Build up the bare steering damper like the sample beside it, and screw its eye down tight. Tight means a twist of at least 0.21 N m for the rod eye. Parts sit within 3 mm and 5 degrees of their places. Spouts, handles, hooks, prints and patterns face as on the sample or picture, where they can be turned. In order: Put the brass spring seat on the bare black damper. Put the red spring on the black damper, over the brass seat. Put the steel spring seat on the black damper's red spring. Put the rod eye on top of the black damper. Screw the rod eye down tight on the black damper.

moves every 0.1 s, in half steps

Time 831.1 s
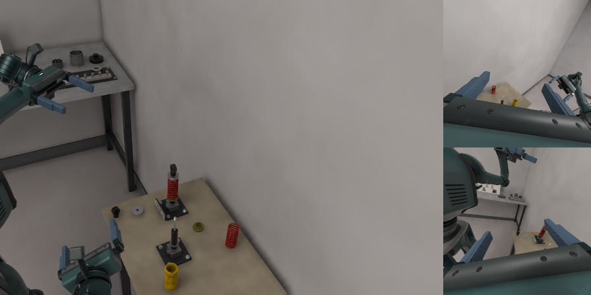C540 R440690391470519594583457535110e411731308 L419651470592517465464499407110e352693542

hold
B503498500
B512492500
B524484500
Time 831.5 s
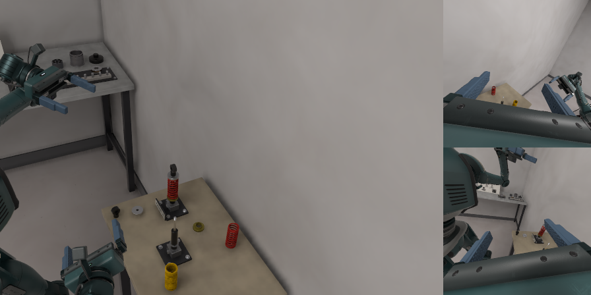C540 R443690391471520594583457535110e414731308 L421650470592516465464499407110e355693541

B534477500
B541471501
B543470501
B543470501
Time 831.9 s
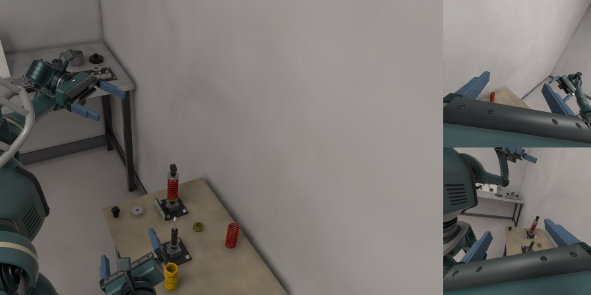C540 R465690386470519594583457535110e434731304 L444651465592517465464499407110e374693537

B539473500
B531479500
B521486500
B509494500
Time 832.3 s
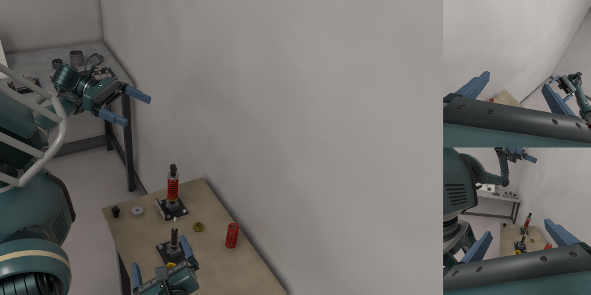C540 R481690383470519593583458535110e451731300 L459651462592517465464499407110e391693534

hold
hold
hold
hold
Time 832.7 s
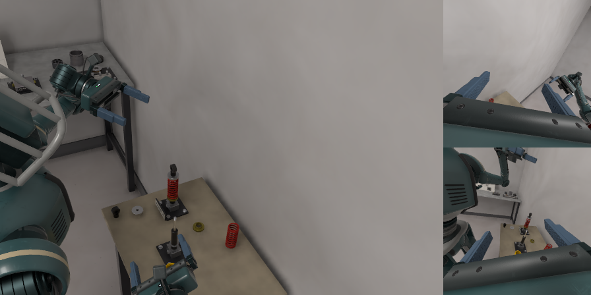C540 R479690383470519594583457535110e451731300 L458651462592517465464499407110e391693534

hold
hold
L507504504500500500460
L520510508500500500460
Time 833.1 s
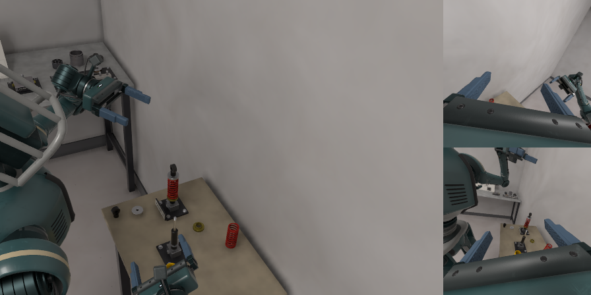C540 R480690383470519594583457535110e451731300 L459651463592517465465499406102e391693533

L538520514500500500460
L551532518500500500463
L562548517
L569566515499500502500
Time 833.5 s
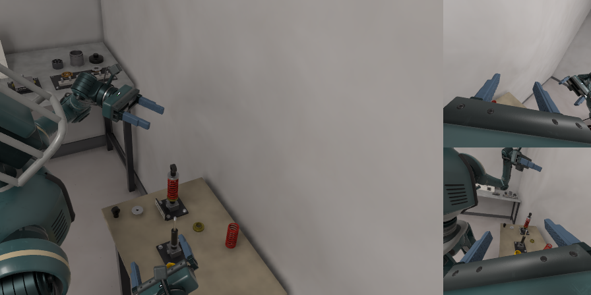C540 R480690383470519594583457535110e451731300 L471660466592517465464499407066e392701532

L565578507500498506500
L556586502503498511500
L546594499503496518500
L540600500504494522500
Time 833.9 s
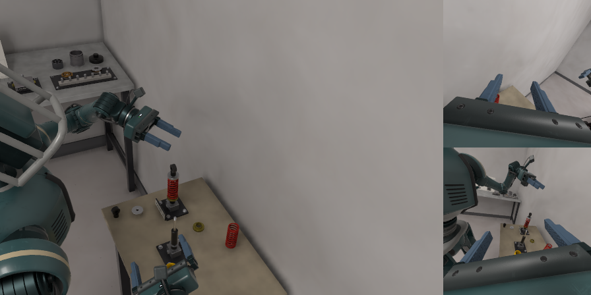C540 R480690383470519594583457535110e451731300 L483680467590527467467497406060e393710529

L534602498504494526500
L529606501506492529500
L522608503505490531500
L520608504507490531500
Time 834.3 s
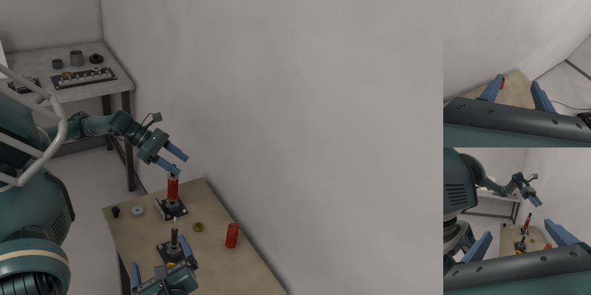C540 R480690383470519594583457535110e451731300 L489704467584548474474494404060e396716526

L516608509507490531500e512514489
L513608512507488531500e512512489
L510606516507488531500
L509606517507488531500
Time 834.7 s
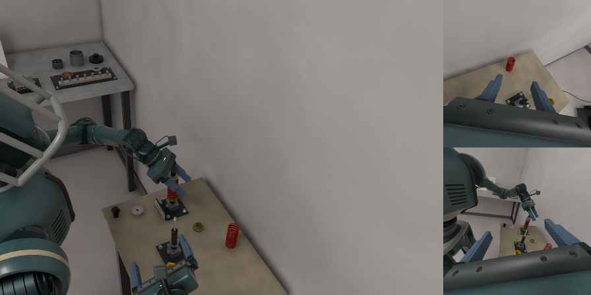C540 R480690383470519594583457535110e451731300 L492728470571568483483494402060e399720523

L510606522508488530500
L511604524508488528500
L510604528509488524500
L512602531508490521500
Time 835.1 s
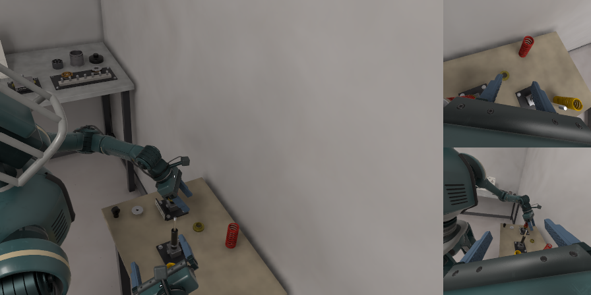C540 R480690383470519594583457535110e451731300 L494752476557582494493497400060e402724519

L513598531507492517500
L518594529505494512500
L520582523502496507500
L521566515501498502500
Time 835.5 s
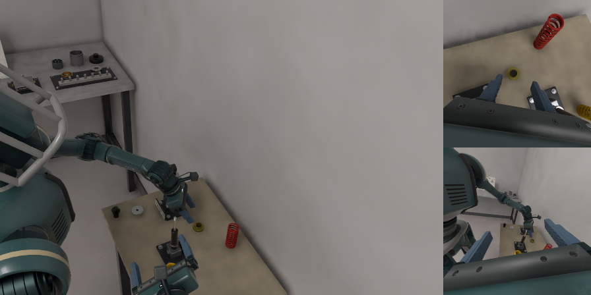C540 R480690383470519594583457535110e451731300 L498772482550587499497500400060e403729515

L516544509
L510524503
L506510502
L502502501
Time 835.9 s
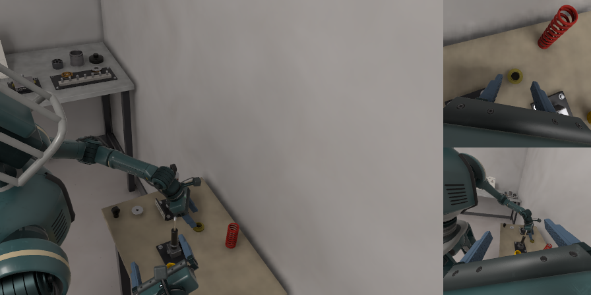C540 R480690383470519594583457535110e451731300 L500777483550586499498500400060e404731513

hold
L500500500
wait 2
L504508501
L508518502
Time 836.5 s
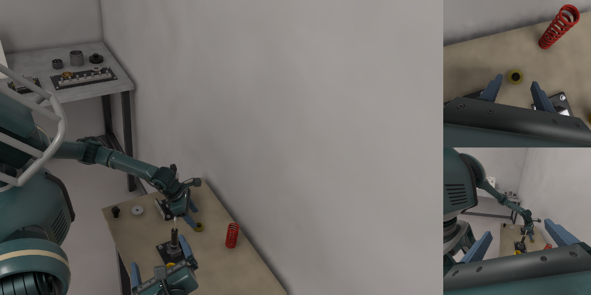C540 R480690383470519594583457535110e451731300 L500778483550586499498500400060e404731513

L512530502
L516536503
L516534503
L515528500500500500491
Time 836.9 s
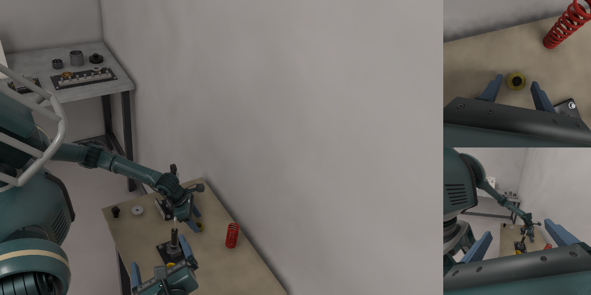C540 R480690383470519594583457535110e451731300 L503785483550586499498500400060e406733510

L511522499
L508516500
L506510500
hold
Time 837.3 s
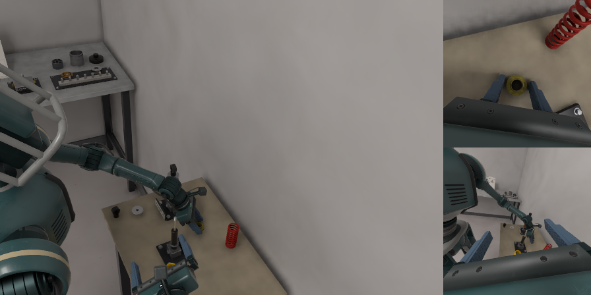C540 R480690383470519594583457535110e451731300 L505788484550586499498500400051e407734508

hold
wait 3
L500500500500500500460
L500500500500500500460
L500500500500500500460
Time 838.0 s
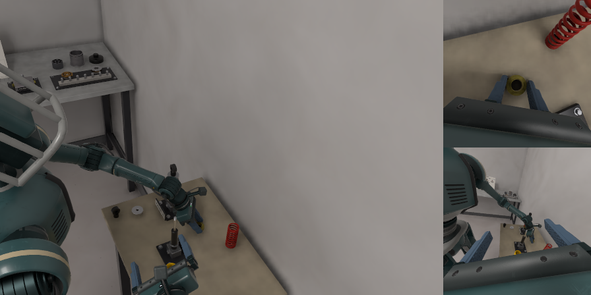C540 R480690383470519594583457535110e451731300 L505788484550586499498500400041e407734508

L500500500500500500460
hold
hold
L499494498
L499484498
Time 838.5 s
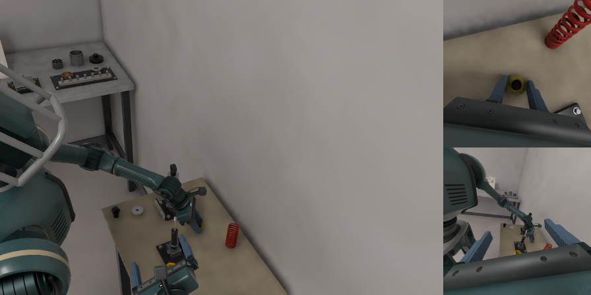C540 R480690383470519594583457535110e451731300 L505788483550586499498500400040e407734508

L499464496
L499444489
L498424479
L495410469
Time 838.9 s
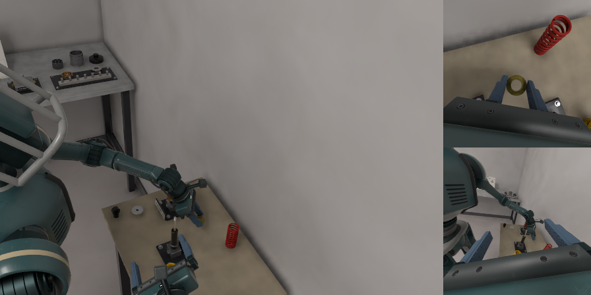C540 R480690383470519594583457535110e451731300 L504774480550586499498500400040e408731510

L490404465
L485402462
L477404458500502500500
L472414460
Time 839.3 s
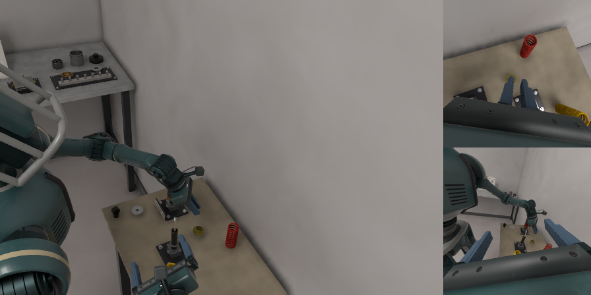C540 R480690383470519594583457535110e451731300 L501752471551586499497500400011e413725512

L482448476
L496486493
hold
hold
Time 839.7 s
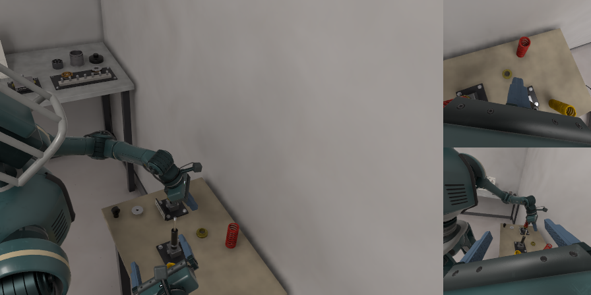C540 R480690383470519594583457535110e451731300 L499748469550586499496500400000e415723512

hold
L501508504500500500540
L501520511500500500540
L501540517500500500540
L504560522500502500540
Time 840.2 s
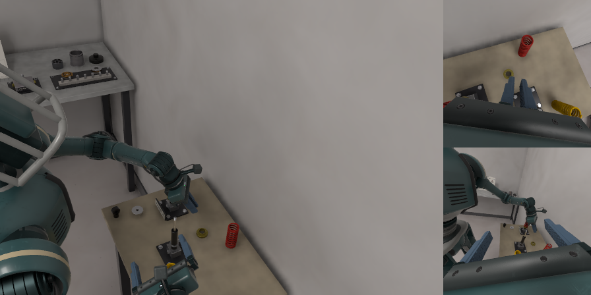C540 R480690383470519594583457535110e451731300 L499753471550586499497500400017e413725512

L505580525500504500540
L508590523500506500534
L510582516500506500500
L512568508
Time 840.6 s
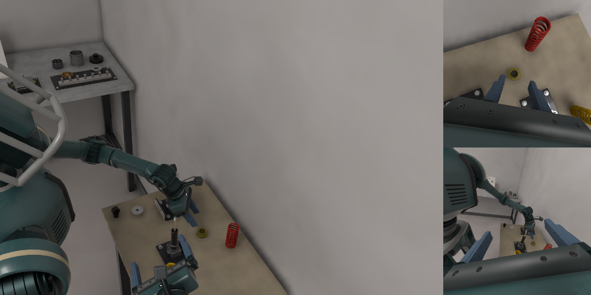C540 R480690383470519594583457535110e451731300 L501769476550587497493500400049e408730512

L510548503
L506528502
L504512501500500500500
L502504501
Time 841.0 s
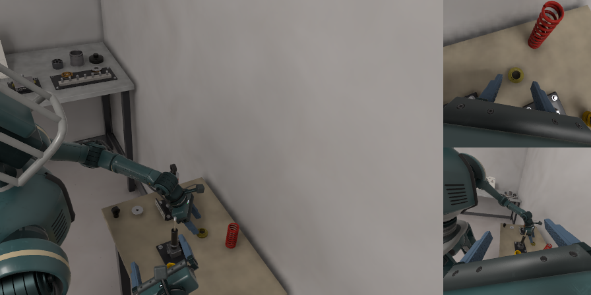C540 R480690383470519594583457535110e451731300 L502778476550587496492500400060e408732510

hold
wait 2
L504506499
L508514500
L515524500
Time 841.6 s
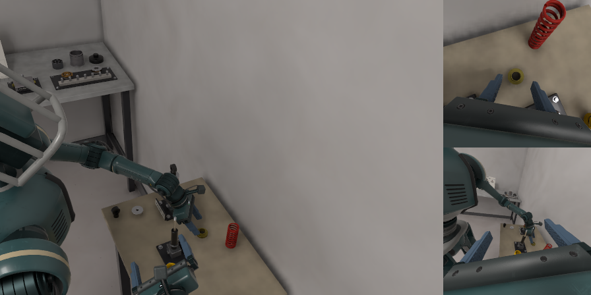C540 R480690383470519594583457535110e451731300 L503780476550587496493500400060e408732509

L519532500
L517532499
L515526498500500500491
L513520500
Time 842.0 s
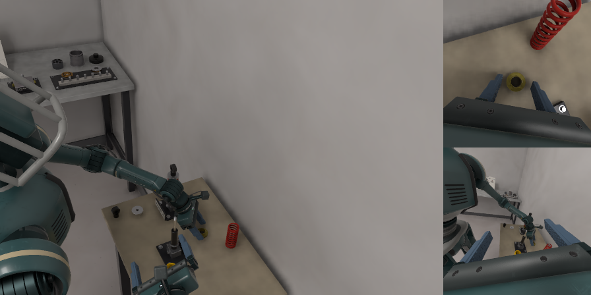C540 R480690383470519594583457535110e451731300 L507786476550587496493500400057e411734506

L508514500
L504508501
hold
L500500500
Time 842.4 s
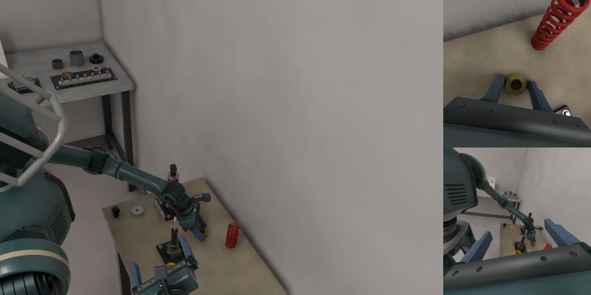C540 R480690383470519594583457535110e451731300 L508789476550587496492500400051e412734504

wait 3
L500500500500500500460
L500500500500500500460
L500500500500500500460
L500500500500500500460
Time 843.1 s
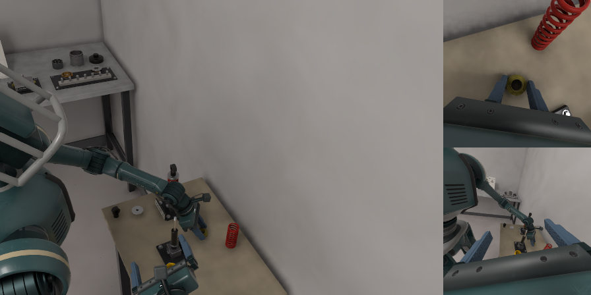C540 R480690383470519594583457535110e451731300 L508788476550587496492500400041e412734504

L500500500500500500490
L500500500500500500490
L500494500500500500490
L500484500
L498466499
L492444498
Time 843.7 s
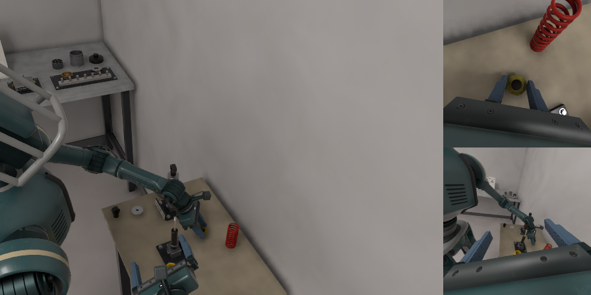C540 R480690383470519594583457535110e451731300 L508785476550587496492500400041e412733505

L487424496
L480410492
L472402487
L466400481500498500500
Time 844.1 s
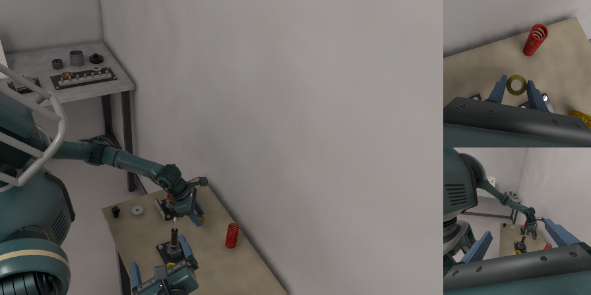C540 R480690383470519594583457535110e451731300 L504766474550586496492500400041e411728511

L461404476
L461406469500498500500
L458414460499496502500
L455422449
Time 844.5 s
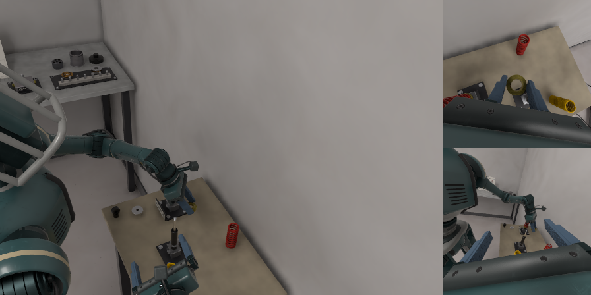C540 R480690383470519594583457535110e451731300 L495745467550587497495500400041e414723513

L454440444500498500500
L457462443
L467484452
L478496468
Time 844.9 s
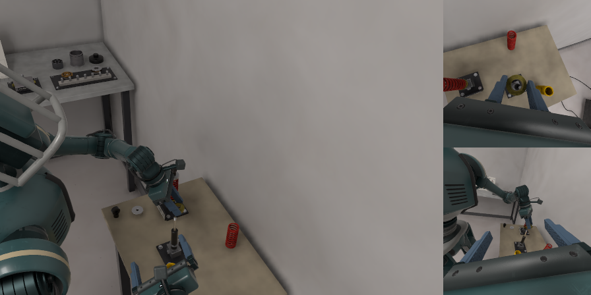C540 R480690383470519594583457535110e451731300 L486736456550587498495501400041e419721510

L488500484
L494502492
hold
hold
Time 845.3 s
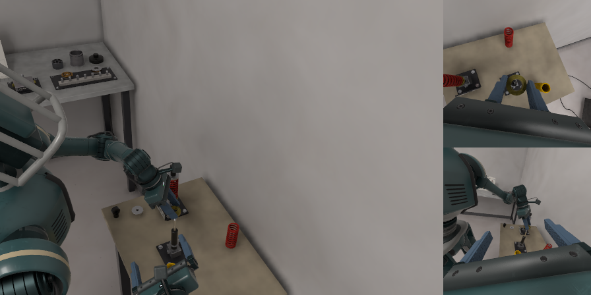C540 R480690383470519594583457535110e451731300 L485736453550587498495500400041e419722509

hold
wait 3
L502508499
L504520499
L504538499499500502500
